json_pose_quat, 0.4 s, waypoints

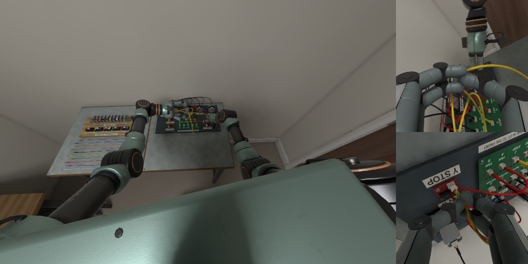R 616 -196 65, 50 28 -82, 27 85 45, 0, tips 0 -5 146, 12 5 147, -12 2 146. L 601 -69 232, 0 -95 -31, -77 20 -61, 0, tips 0 5 130, 12 -3 130, -12 -3 131. Base. Camera 120 -15 812, 50 -11 -86, -22 -98 0
{"right": {"position": [0.616, -0.196, 0.065], "rotation": [0.227, 0.189, 0.935, 0.196], "gripper": 0.000, "thumb": [0.000, -0.005, 0.146], "index": [0.012, 0.005, 0.147], "middle": [-0.012, 0.002, 0.146]}, "left": {"position": [0.601, -0.069, 0.232], "rotation": [0.248, 0.343, -0.734, 0.532], "gripper": 0.000, "thumb": [0.000, 0.005, 0.130], "index": [0.012, -0.003, 0.130], "middle": [-0.012, -0.003, 0.131]}, "base": [0.000, 0.000, 0.000]}

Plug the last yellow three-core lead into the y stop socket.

{"right": {"position": [0.616, -0.196, 0.061], "rotation": [0.226, 0.189, 0.935, 0.196], "thumb": [0.000, 0.002, 0.143], "index": [0.012, -0.002, 0.144], "middle": [-0.012, -0.001, 0.144]}, "left": {"position": [0.601, -0.069, 0.231], "thumb": [0.000, -0.009, 0.118], "index": [0.012, 0.009, 0.122], "middle": [-0.012, 0.009, 0.122]}}
